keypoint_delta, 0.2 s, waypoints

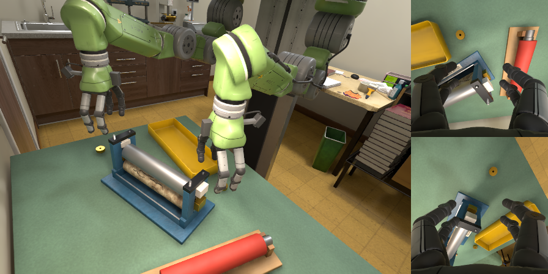R -237 315 527, 4 100 0, 10 0 99, 84, tips 19 -50 147, 18 50 147, -18 50 147, -18 -50 147. L 61 330 373, -1 100 1, 36 1 -93, 84, tips 18 50 147, 18 -50 147, -18 -50 147, -18 49 147. Base. Camera 1336, 6 54 84, 99 -11 0

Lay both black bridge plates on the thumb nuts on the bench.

R518491487472498498530500493t500500500i500501500m500500500r500500500 L490489482449500491541499513t500501500i500500500m500500500r500500500 B500500500
